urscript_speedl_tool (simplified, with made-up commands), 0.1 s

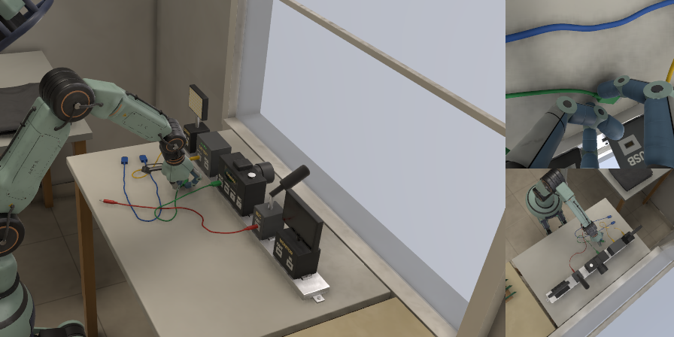R -117 1071 1583, 12 93 36, 31 -38 87, 28, tips 0 28 100, 16 9 133, -16 9 133. Base. Camera 1071, 5 53 85, 100 -10 0

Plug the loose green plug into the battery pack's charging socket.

speedl(in_tool([0.000, 0.000, 0.000, 0.00, 0.00, 0.00]), a=5)
rq_move(209)
set_thumb([0.000, 0.000, 0.000])
set_index([-0.031, -0.024, 0.006])
set_middle([0.034, -0.020, 0.010])
set_base([0.000, 0.000, 0.00])
